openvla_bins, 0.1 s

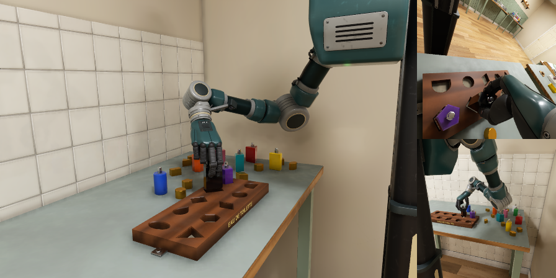R 10 86 822, 2 98 19, 25 18 -95, 20, tips 15 29 124, 24 64 126, 6 64 125, -11 43 56, -22 41 51. Base. Camera 316, -3 -98 -18

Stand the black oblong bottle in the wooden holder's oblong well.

128 132 128 127 128 127 14 128 128 128 128 128 128 128 128 128 128 128 128 128 128 128 128 128 128
